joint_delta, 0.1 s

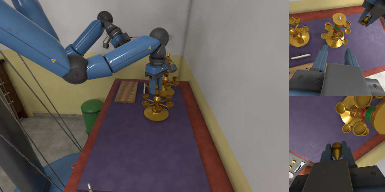R joints -12 35 75 0 -111 -114, 617 -100 240, -1 0 -100, 81 59 -1, 26. L joints -5 9 124 21 -96 -23, 546 94 329, 53 -40 -75, -61 -79 0, 44. Torso joints 795. Base. Camera 430 -691 596, 19 82 -54, 98 -21 2

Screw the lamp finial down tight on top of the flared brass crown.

R485576412496516426474 L501500501501500500500 B500500500
